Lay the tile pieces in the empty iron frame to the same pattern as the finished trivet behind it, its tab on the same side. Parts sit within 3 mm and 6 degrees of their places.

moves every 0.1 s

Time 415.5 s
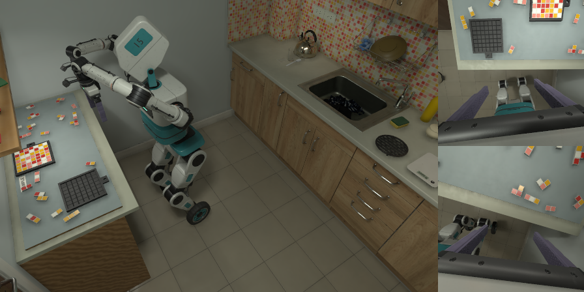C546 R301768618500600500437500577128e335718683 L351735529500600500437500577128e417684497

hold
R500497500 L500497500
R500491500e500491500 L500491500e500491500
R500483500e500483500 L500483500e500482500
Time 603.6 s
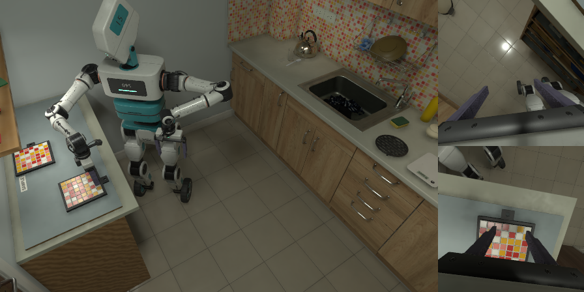C546 R343796478500600500554500416082e294740533 L439793512500600500401500515128e506710543

R483465541e461476515
R481477548e458477520
R481488548e462488523
R486496537
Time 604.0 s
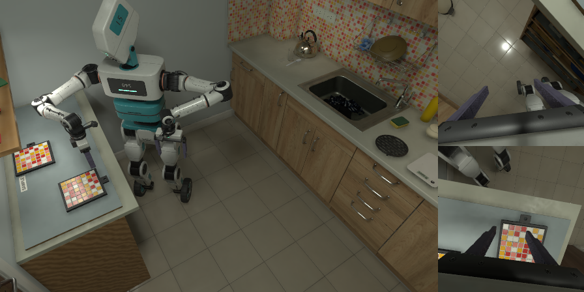C546 R336785496500600499554499416082e277732542 L439793513500600500401500515128e506710543

R492499522
R496501510
hold
hold
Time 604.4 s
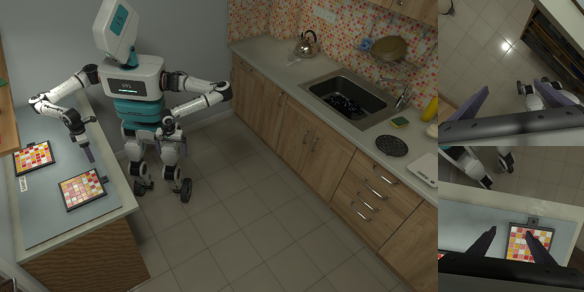C546 R333785502500600500554500416082e273733545 L439793512500600500401500515128e506710543

hold
hold
hold
hold
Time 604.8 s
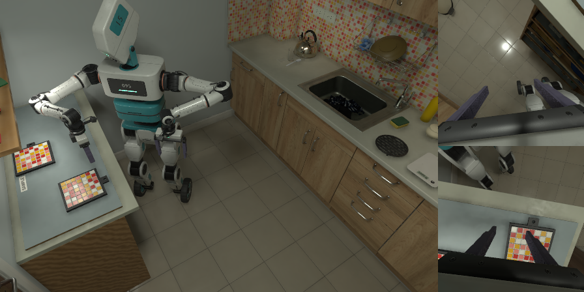C546 R333785502500600500554500416082e273733545 L439793512500600500401500515128e506710543

hold
hold
hold
hold
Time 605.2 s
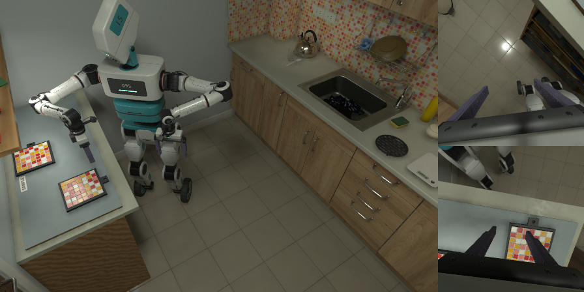C546 R333785502500600500554500416082e273733545 L439793512500600500401500515128e506710543

done
